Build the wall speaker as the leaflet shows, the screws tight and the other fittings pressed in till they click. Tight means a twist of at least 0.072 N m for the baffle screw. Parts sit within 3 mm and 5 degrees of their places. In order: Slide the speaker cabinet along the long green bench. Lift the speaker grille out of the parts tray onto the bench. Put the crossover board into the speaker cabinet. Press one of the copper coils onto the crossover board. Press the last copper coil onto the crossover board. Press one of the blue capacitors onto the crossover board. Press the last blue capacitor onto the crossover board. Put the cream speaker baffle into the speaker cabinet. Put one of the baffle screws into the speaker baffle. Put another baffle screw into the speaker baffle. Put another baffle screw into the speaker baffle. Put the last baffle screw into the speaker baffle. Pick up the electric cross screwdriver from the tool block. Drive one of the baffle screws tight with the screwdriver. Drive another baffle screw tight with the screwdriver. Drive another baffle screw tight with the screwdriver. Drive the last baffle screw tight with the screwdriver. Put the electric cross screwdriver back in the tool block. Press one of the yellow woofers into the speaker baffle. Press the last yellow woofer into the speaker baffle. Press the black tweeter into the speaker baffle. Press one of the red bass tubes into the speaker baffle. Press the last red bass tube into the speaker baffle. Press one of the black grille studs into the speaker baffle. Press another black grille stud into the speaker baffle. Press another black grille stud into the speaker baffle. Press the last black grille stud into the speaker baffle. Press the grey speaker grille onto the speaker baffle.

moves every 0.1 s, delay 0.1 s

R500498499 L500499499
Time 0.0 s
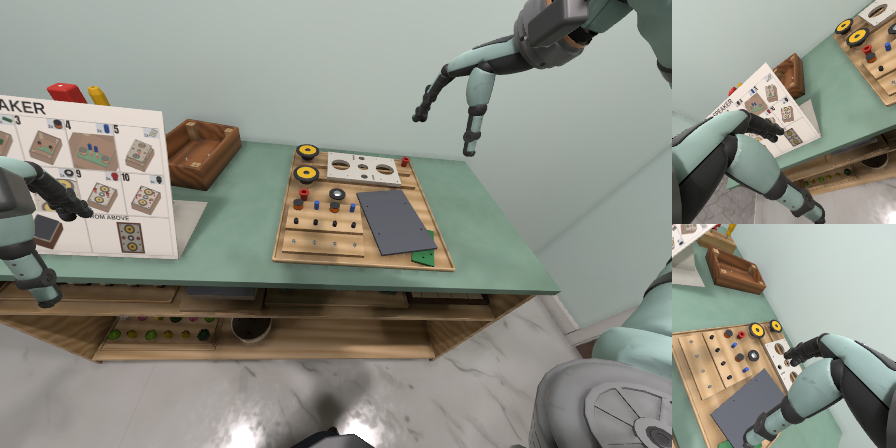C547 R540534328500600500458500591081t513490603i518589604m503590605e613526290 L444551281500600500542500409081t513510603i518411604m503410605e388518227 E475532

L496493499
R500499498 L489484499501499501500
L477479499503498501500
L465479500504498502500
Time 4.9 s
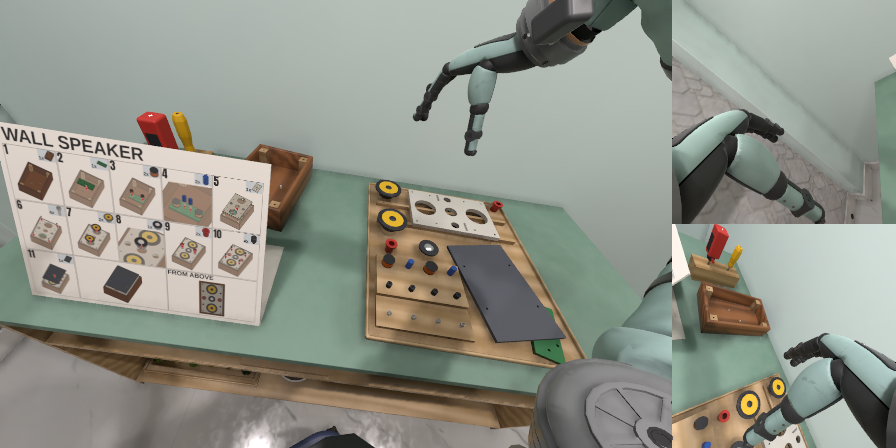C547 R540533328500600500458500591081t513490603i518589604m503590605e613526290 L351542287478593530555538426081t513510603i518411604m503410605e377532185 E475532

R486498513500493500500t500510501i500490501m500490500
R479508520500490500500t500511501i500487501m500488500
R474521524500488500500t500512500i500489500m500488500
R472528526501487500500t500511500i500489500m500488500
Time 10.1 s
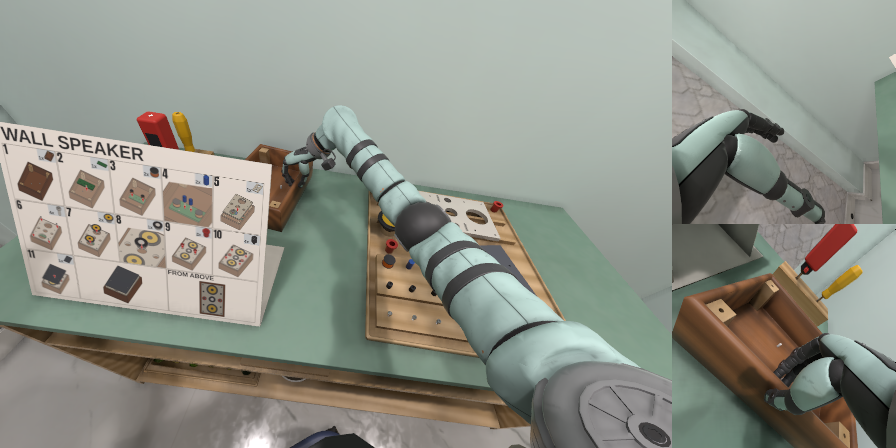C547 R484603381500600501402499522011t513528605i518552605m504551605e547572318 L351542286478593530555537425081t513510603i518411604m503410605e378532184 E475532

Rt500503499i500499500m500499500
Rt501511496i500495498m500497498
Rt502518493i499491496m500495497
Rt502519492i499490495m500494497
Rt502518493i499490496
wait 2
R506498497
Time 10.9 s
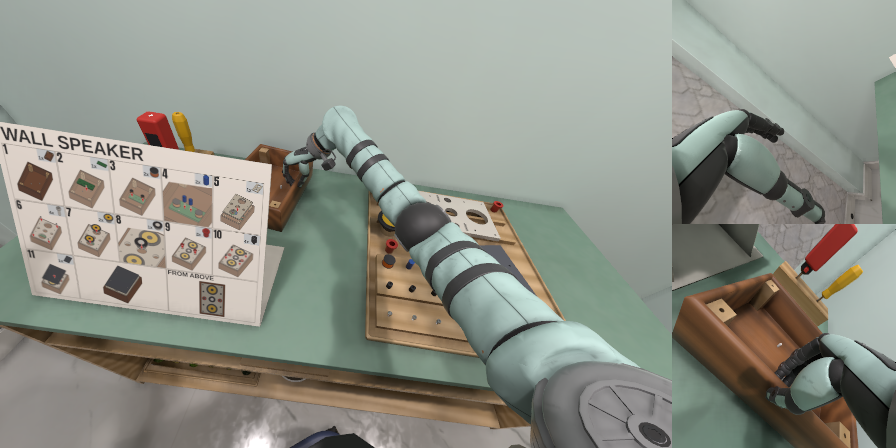C547 R484603381500600501402499522007t513530604i517549605m503550605e547572318 L351542286478593530555537425081t513510603i518411604m503410605e378532184 E475532

R512498495
R519498493
R524498492t502514495i500486495m501491496
R528498491
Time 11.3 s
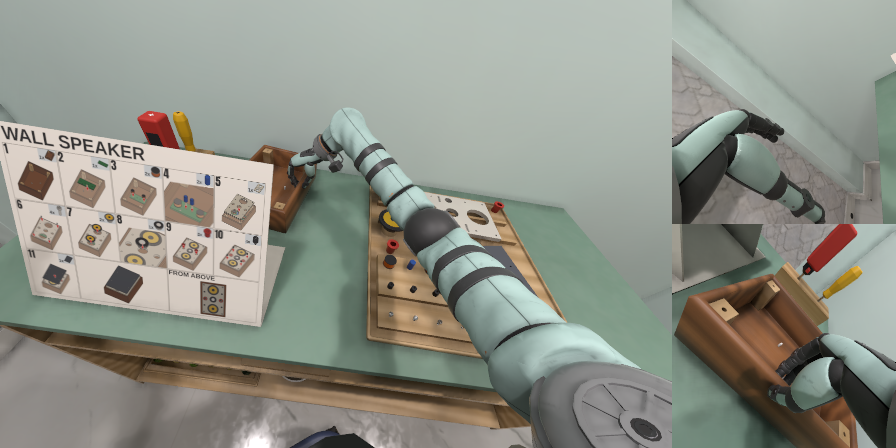C547 R489603379499600501402499522007t513533603i517552605m503552606e553575317 L351542286478593530555537425081t513510603i518411604m503410605e378532184 E475532

R529499490
R529499490
R529499491
R529499491
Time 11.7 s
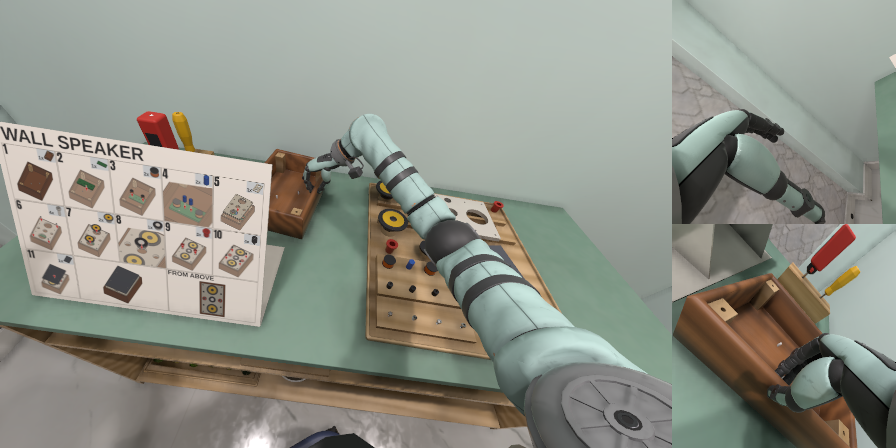C547 R500603375499600501402499522007t513533604i518552605m504552605e564579315 L351542286478593530555537425081t513510603i518411604m503410605e378532184 E475532

R529499491
R529499491
R529499491
R529499491
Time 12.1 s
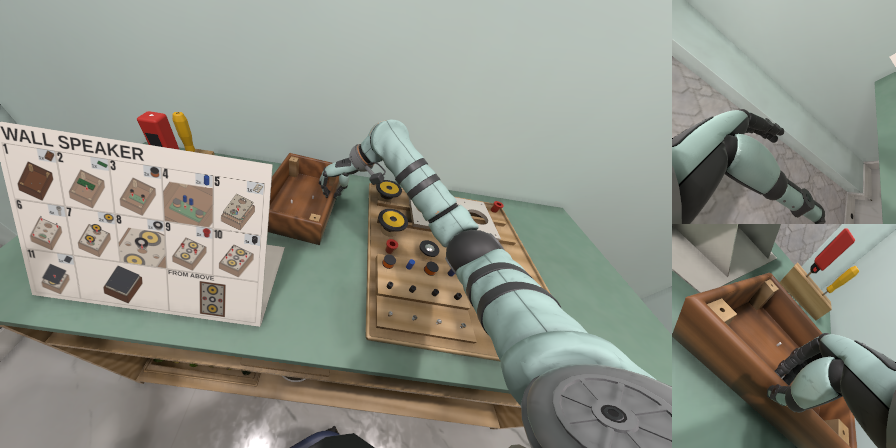C547 R511603372499600501402499522007t513533604i518552605m504552605e574581313 L351542286478593530555537425081t513510603i518411604m503410605e378532184 E475532

R529499491
R527499491
R525499492
R521499493
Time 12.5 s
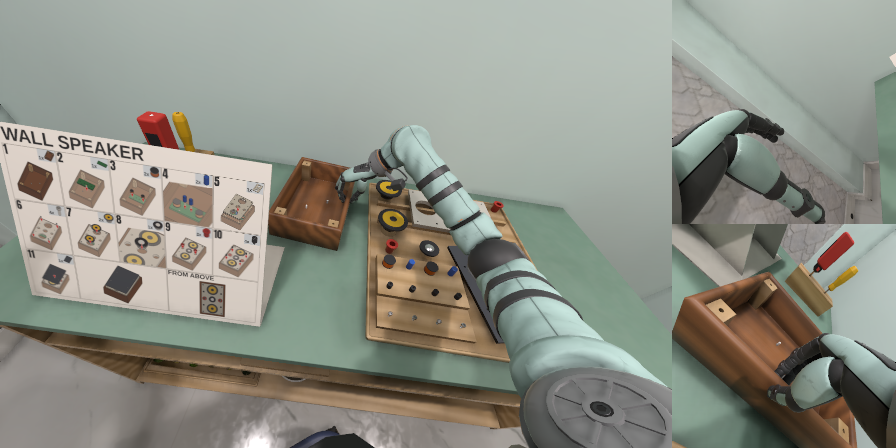C547 R522603368499600501402499522007t513533604i518552605m504552606e584582309 L351542286478593530555537425081t513510603i518411604m503410605e378532184 E475532

R517499495
R510499497
R506499498
hold
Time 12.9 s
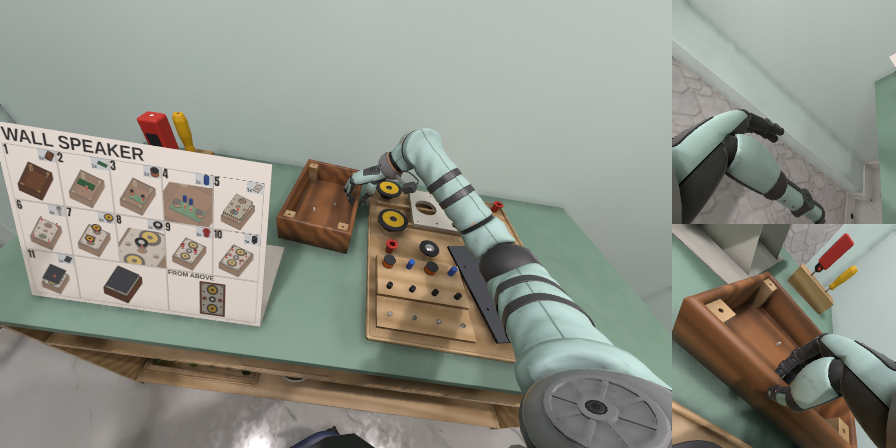C547 R526603367499600501402499522007t513532604i518552605m504552605e589582307 L351542286478593530555537425081t513510603i518411604m503410605e378532184 E475532

hold
Rt501510496i499489496m500492497
Rt500504499i500497499m500498499
Rt500500499i500501500m500501500
Rt500499500i500502500m500502500
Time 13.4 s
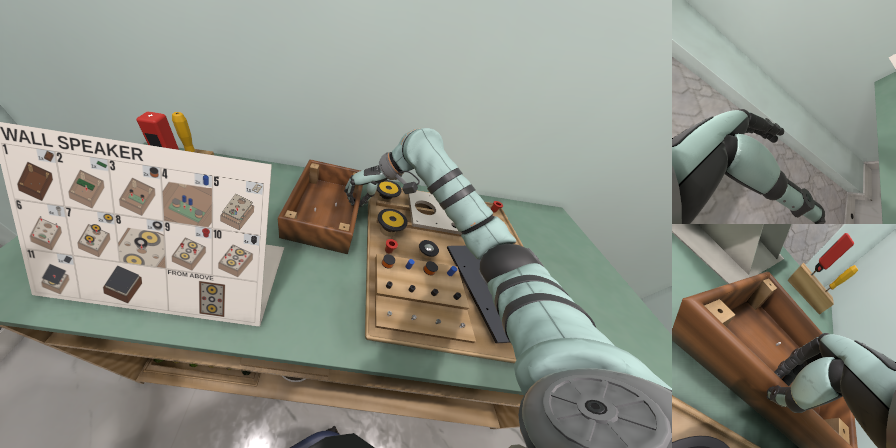C547 R527603367499600501402499522008t512531604i517551605m504552605e589582307 L351542287478593530555537425081t513510603i518411604m503410605e378532184 E475532

Rt500499500i500502500m500502500
Rt500498500i500502500m500503500
Rt500493500i500505500m500505500
Rt500487500i500510500m500510500
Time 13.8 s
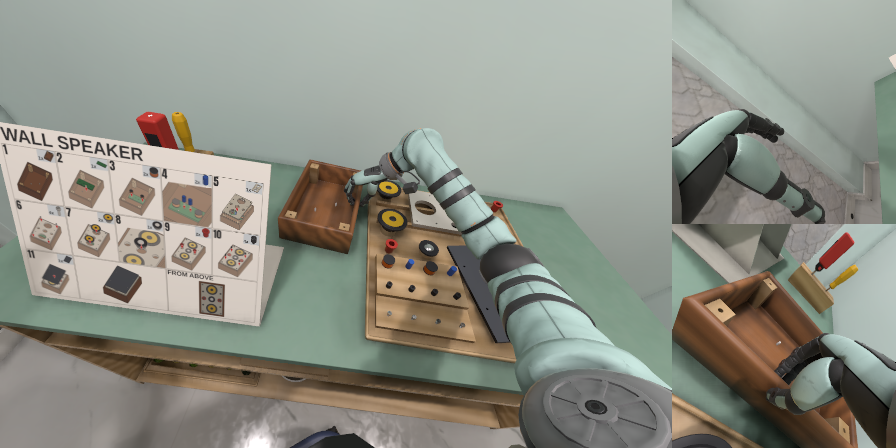C547 R527603367499600500402499522014t512529604i518554605m504556606e589582307 L351542287478593530555537425081t513510603i518411604m503410605e377532184 E475532

Rt500486501i500511500m500510500
Ri500507500m500506500
Rt500494500
hold
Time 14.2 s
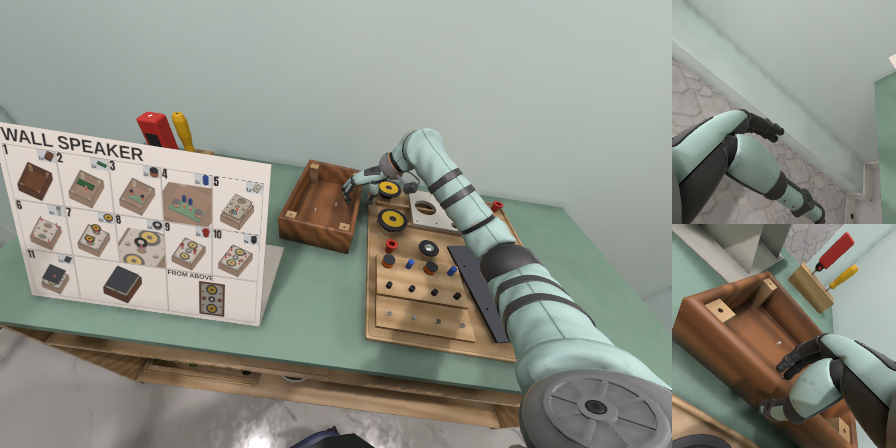C547 R527603367499600500402499522038t512515605i518565606m504565606e589582307 L351542287478593530555537425081t513510603i518411604m503410605e377532184 E475532

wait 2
Rt501500500
hold
R500497499
R500492499
R501487499
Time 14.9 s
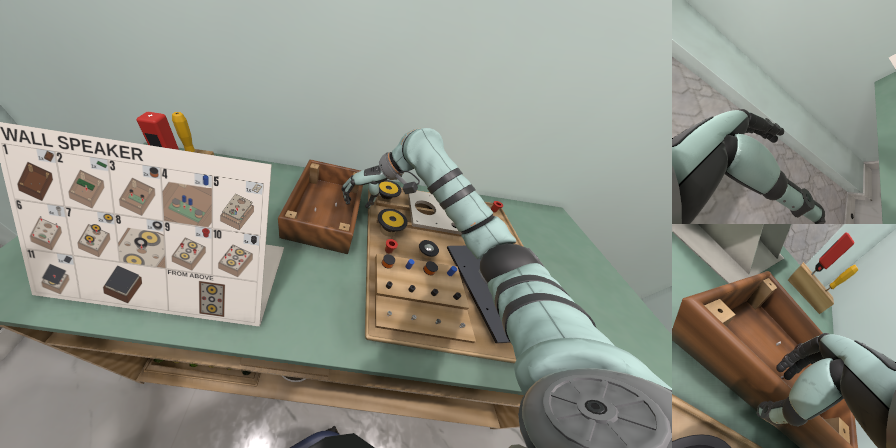C547 R527603367499600500402499522040t513513604i518565606m504565606e589582307 L351542287478593530555537425081t513510603i518411604m503410605e377532184 E475532

R501484499
R500484499
R500490499
hold
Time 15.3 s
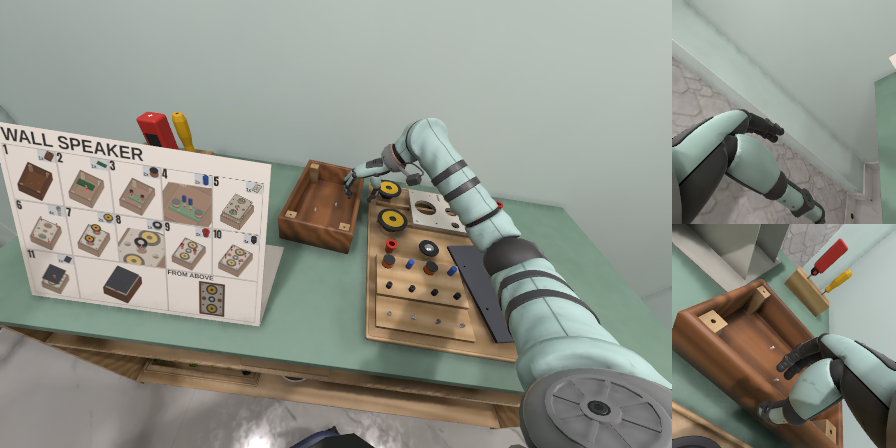C547 R527597367499600501402499522040t513513604i518565606m504565606e589578308 L351542287478593530555537425081t513510603i518411604m503410605e377532184 E475532

hold
hold
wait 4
R500491499t500495500i500505500m500505500 L501491499
R500484499t500489500i500511500m500511500 L501484499
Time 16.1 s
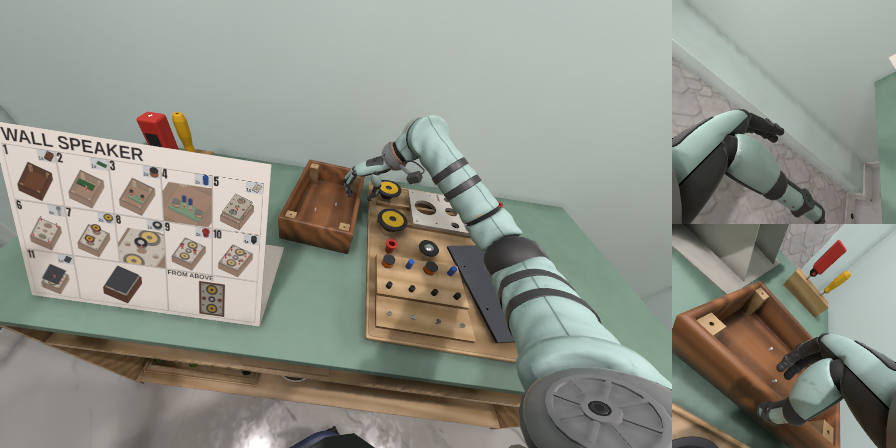C547 R527596367499600500402499522040t513513604i518566606m504566606e589578308 L351542287478593530555537425081t513510603i518411604m503410605e377532184 E475532

R501482499t500484500i500515500m500515500 L501481498
R501483499t500483499i500517499m500517499 L501483499
R501489499t500486498i500513498m500514499 L501489499
R500496499
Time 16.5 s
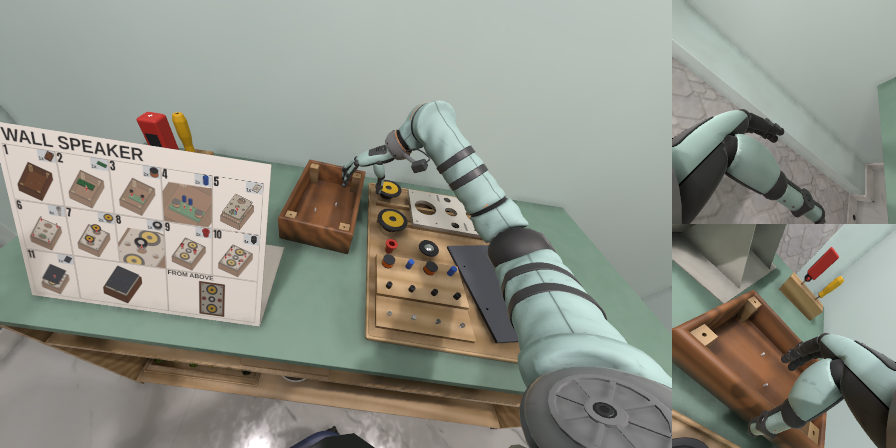C547 R527589367499600501402499522076t513495604i518585605m503584605e589574310 L351535287478593530555537425081t513510603i518411604m503410605e377532187 E475532

Rt500496499m500504500 L500498499
Ri500501500
R501497498 L501497498
R501490498e503486500 L502491497e499499504
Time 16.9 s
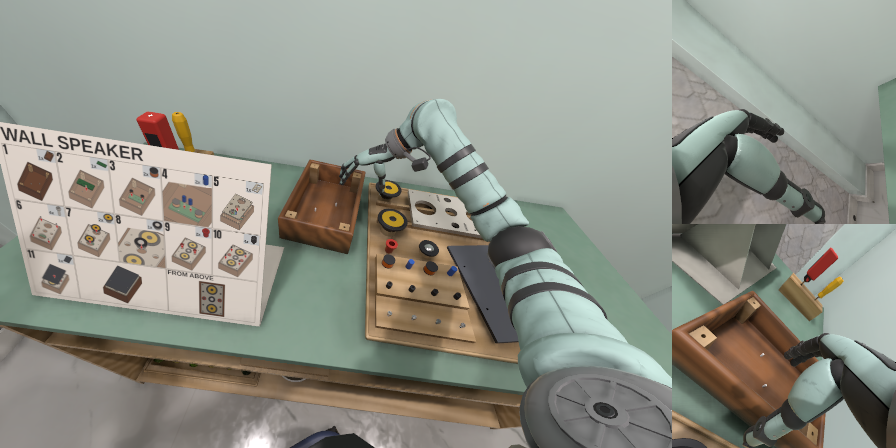C547 R527589367499600500402499522081t513490603i518590604m503590605e589574310 L351534287478593530555537425081t513510603i518411604m503410605e377532187 E475532

R501482498501500500500e506469498 L502482497501500500500e499495505
R501478498e504463496 L501478497e499491506
R501483498e500469496 L500483498e500491507
R501492500499500500500e498480498 L500493501e499498509
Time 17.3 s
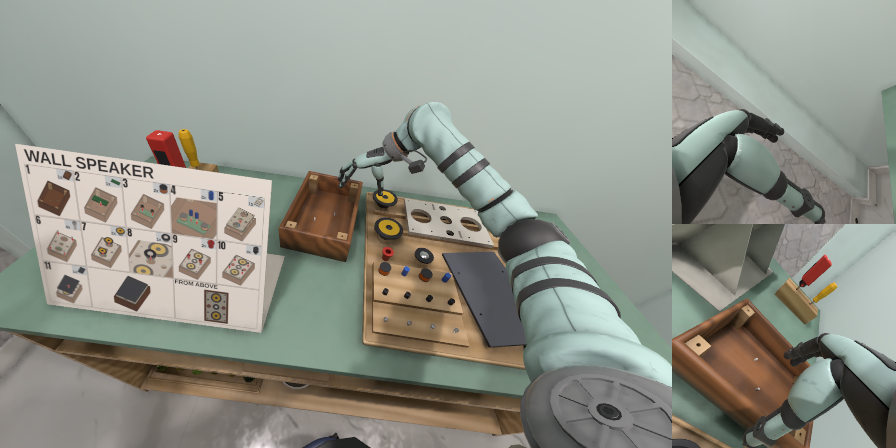C545 R524589371499600501402499522081t513490603i518589604m503590605e590570313 L349535289478592531555538426081t513510603i518411604m503410605e375537191 E475532

R500500501e497492501 L499501503499500500500
hold
hold
R501497499
